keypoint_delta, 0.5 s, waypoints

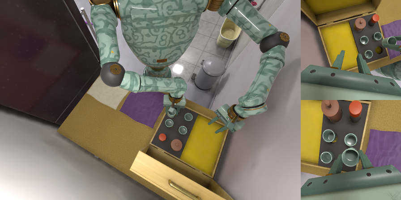R 104 771 240, -3 95 -30, -100 -1 9, 48. L 290 681 135, -34 91 -22, -54 1 84, 38. Base. Camera 880, -2 93 38, 100 2 0

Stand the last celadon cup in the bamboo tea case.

R529529526495498500511500498 L500500499 B500500500
